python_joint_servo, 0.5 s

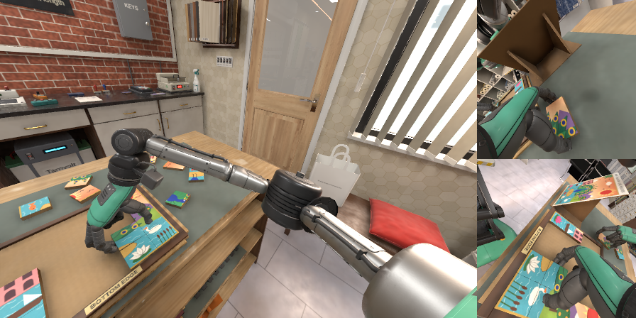R joints 85 7 -67 77 90 -88 -49, 472 99 46, 8 -17 -98, -42 89 -18, 66, tips 15 6 124, 24 87 125, 6 88 125, -10 40 66, -21 39 60. L joints 112 40 -127 39 128 -114 -166, 518 434 26, 0 0 -100, 94 34 0, 81, tips 15 1 124, 23 -95 125, 6 -95 125, -10 -40 66, -22 -39 60. Torso joints 187. Base. Camera 175 -34 405, 78 -34 -52, -36 -93 7
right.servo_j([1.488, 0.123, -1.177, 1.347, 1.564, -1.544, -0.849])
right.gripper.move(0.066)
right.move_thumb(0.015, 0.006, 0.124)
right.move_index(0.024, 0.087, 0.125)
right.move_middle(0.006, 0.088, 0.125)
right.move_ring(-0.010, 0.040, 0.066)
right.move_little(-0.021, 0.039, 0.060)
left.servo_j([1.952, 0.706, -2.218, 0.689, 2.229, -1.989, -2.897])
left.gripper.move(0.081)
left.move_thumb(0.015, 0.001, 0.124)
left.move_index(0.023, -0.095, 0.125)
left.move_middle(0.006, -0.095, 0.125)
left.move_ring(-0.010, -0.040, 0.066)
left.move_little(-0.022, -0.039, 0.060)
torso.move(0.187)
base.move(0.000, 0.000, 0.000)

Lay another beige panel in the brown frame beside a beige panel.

right.servo_j([1.455, 0.434, -1.093, 1.607, 1.577, -1.472, -0.561])
right.gripper.move(0.063)
right.move_thumb(0.014, 0.006, 0.124)
right.move_index(0.023, 0.086, 0.126)
right.move_middle(0.006, 0.083, 0.125)
right.move_ring(-0.010, 0.040, 0.065)
left.servo_j([2.025, 0.678, -2.301, 0.680, 2.289, -2.017, -2.900])
left.gripper.move(0.065)
left.move_thumb(0.015, -0.010, 0.125)
left.move_index(0.023, -0.092, 0.126)
left.move_middle(0.006, -0.091, 0.126)
left.move_ring(-0.010, -0.040, 0.063)
left.move_little(-0.021, -0.039, 0.058)
base.move(0.000, 0.000, 0.002)
